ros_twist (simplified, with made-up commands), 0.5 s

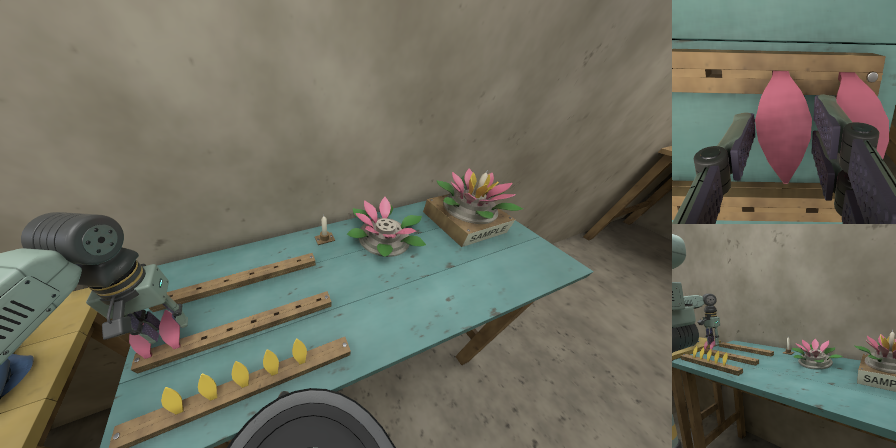R 531 266 891, -1 0 -100, -13 99 0, 40. Base. Camera 238 -20 1349, 74 -18 -65, -24 -97 0

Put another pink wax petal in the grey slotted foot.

twist: {linear: {x: 0.000, y: -0.001, z: -0.002}, angular: {x: 0.00, y: 0.00, z: 0.00}}
gripper: {position: 0.036}
cmd_vel: {linear: {x: 0.000, y: 0.000}, angular: {z: 0.000}}
